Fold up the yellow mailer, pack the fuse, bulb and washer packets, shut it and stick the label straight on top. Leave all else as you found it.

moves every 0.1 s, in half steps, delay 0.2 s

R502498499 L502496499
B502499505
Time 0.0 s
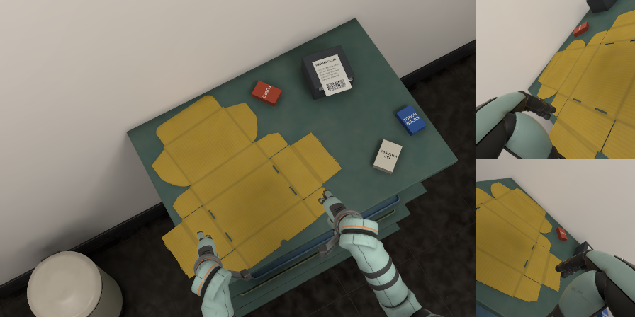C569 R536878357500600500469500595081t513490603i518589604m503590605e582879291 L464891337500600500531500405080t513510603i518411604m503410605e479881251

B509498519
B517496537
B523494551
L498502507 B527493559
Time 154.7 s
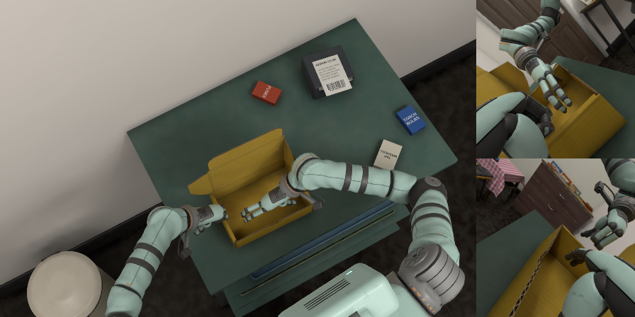C569 R497918370491600497407491464081t514470590i518610590m503611591e593878366 L468909364518598510414521454051t513531589i517468556m504466553e420848285

R476506484 L503514497
R484500490500500500500 Li500499499
R489498494 L500510497m501499501
R490496495 L500516497
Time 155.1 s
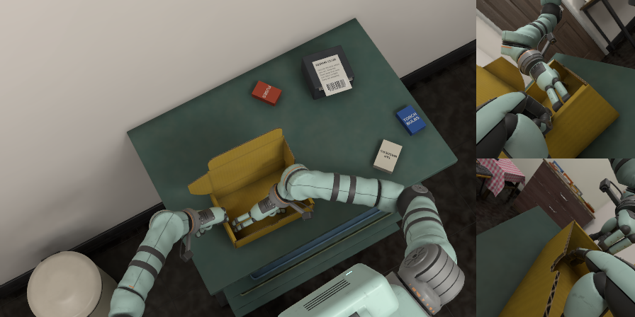C569 R492922367491600497407490464081t513469589i518610590m503611591e588881365 L468911364518598511414521454052t513531589i518465553m504467553e421850285

R492496497 L500522497m501499502
L500526497
Rm501503498 L500528497m500499504
Lm499499504
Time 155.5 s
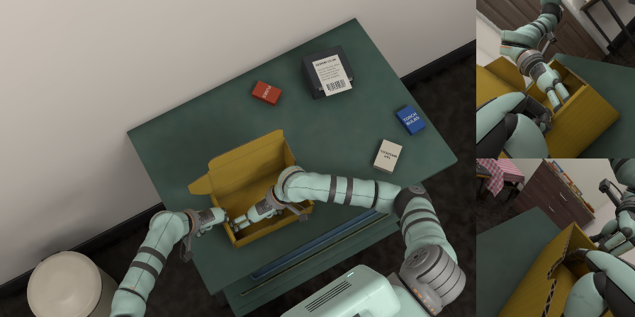C569 R491922366490599497407490464081t513469589i518609591m503608592e587881364 L468911364518598512414522454053t513531589i517465553m505466553e421851284

Ri500502498m501504497 Lm498499505
Rm501505497 L500530497m498499505
Lm499499506
Ri500503498m502506497 Lm500499505
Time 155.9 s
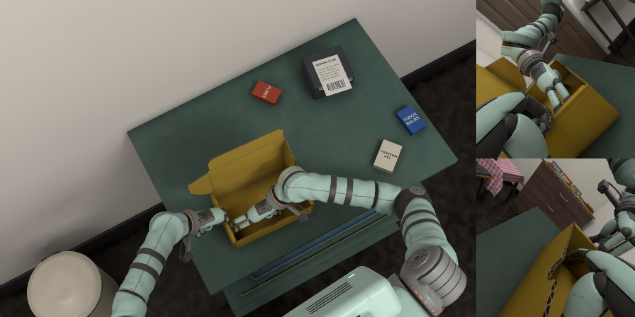C569 R491922366490599497407490464081t513469589i518609591m503608592e587881364 L468911364519597513414523454053t513531589i517465553m504466554e421851284

L503528497494502502500m501499505
R500496500m502506496 Lm502499504
R505496503i500503498m502506496 Lm502499504
R512496514500508497500m502506496 Lm502499503
R514494528500524494500i500501500 Lm502499502
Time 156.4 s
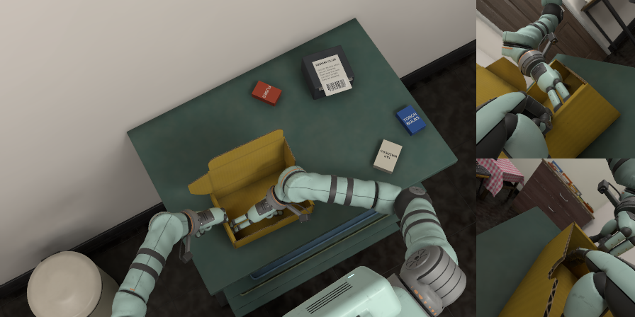C569 R491922366490599497407490464081t513469589i518610590m503610591e587881365 L468911364519597513414523454053t513531589i517465553m505466554e421851284

R515494535500534494500i500499501m499499501e516502494 Lm501499502
R515496535500536494500i500498501m499496502 Lm499499501
R515498532502536493500i500498501m499496503 L500520497m497499501
R515504527501536492500 L500504497m496500502
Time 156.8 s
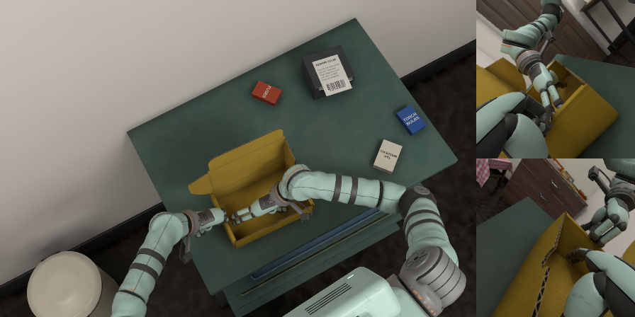C569 R494921372493600499402493483081t513469589i518611589m504614589e591881364 L468911364519597513414523454053t513531589i517465553m506466554e422851284

R511510519500526494500 L495480497496500501500m496501502e492478499
R505514506 L485452492500498497500e482468489
R502516496500502500500 L470440489506492492500m500501499
R502518493 L451450487511486485500m502500499
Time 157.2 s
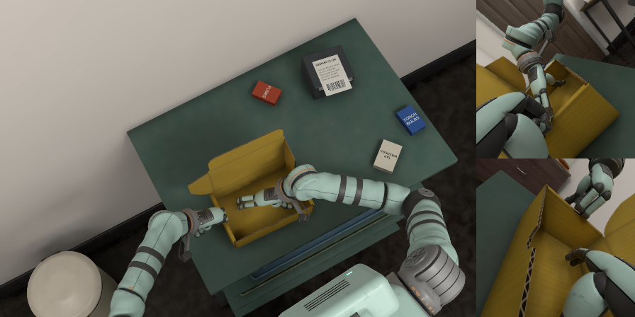C569 R497923378498600500400498505081t513469589i518610590m504611591e593882362 L467909364519598511414522454053t513531589i517465553m502466555e419847283

R502518496 L440462489513484481500m503500499
R502518499t501500501 L437466491513484478500
R502518499500500500500m501497502 L437468494514482477500m501500499e494542447
Rt503501501 L437468494514482480500e501552449
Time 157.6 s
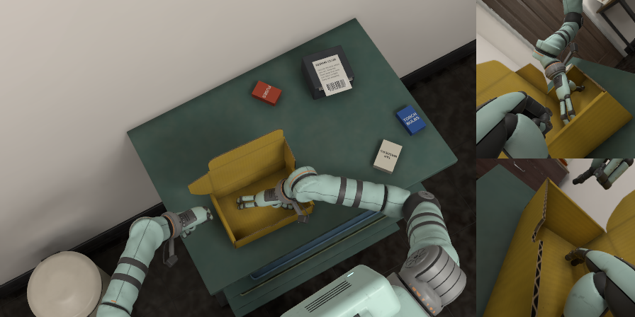C569 R497924377498600500400498505081t511469588i518610590m503613589e592882362 L456898362528593522423536448053t513531589i517465553m504466554e414849272

Rt503501501 L452476494511486485500e504538465
Rm500496503 Le504518486
Rt503501502 L497496500
Rm500496504
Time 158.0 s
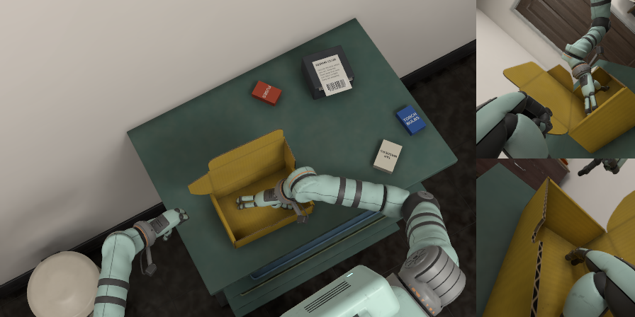C569 R497924377498600500400498505081t512468588i518610590m503612589e592883362 L445892361537587533434550443053t513531589i517465553m504467553e415856264

Rm500495504
Rt504501502
Rt504502502m500495504 L501500502
Rm500494505 L501500504
Rt504502503
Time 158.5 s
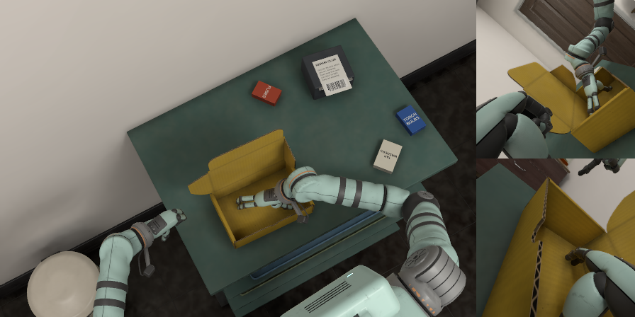C569 R497924377498600500400498505081t512468588i518610590m503612590e592883362 L445892361537587533434550443053t513531589i517465553m504467553e415856264

hold
R503518497m501493505
hold
Li500500501
Rt504503503 Lt500498502i500505512m500501505
Rm500492505 Lt501493507i500498536m500498523
Lt501486512i501471550m499475546
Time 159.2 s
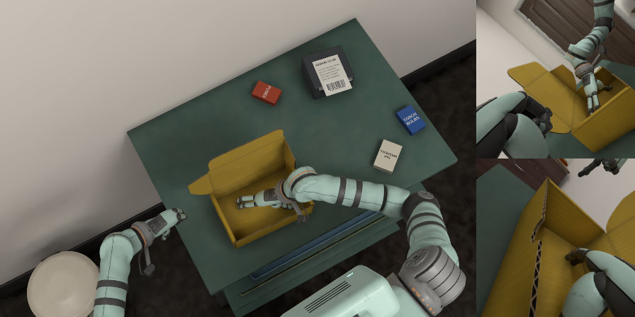C569 R497924377498600500400498505081t512468588i518610590m504612590e592883362 L445892361537587533434550443051t513531589i517466556m504467554e415856264

Rt504503503 Lt499483512i501443538m499455545
Rm500491505 Lt501486508i500451517m499447529
Rt505503504 Lt499491504i499471500m500463508
Li500489497m500481500
